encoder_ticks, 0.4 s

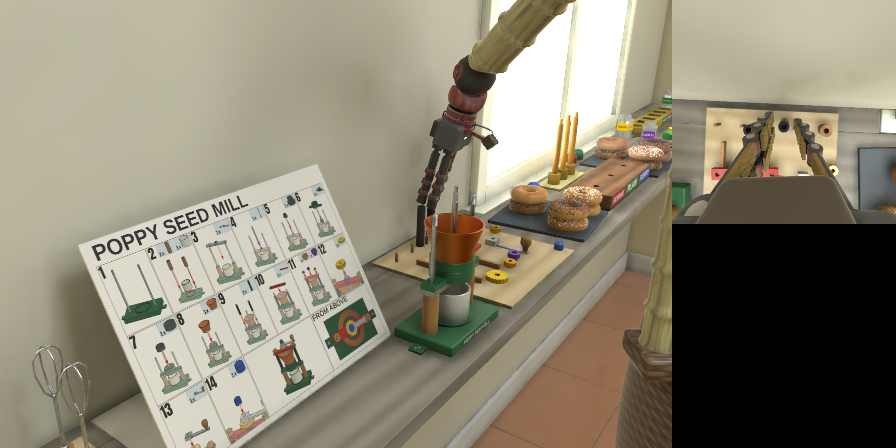R joints -31 30 25 76 14 36 -40, 637 410 109, 13 25 -96, 86 -50 -1, 31. Torso joints 249. Base. Camera -717 544 564, 93 5 -36, 6 -100 -1
1697,2385,2336,2912,2210,2454,1598,31,249,0,0,2048

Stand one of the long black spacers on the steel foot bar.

1695,2383,2338,2916,2204,2446,1603,10,249,0,0,2048
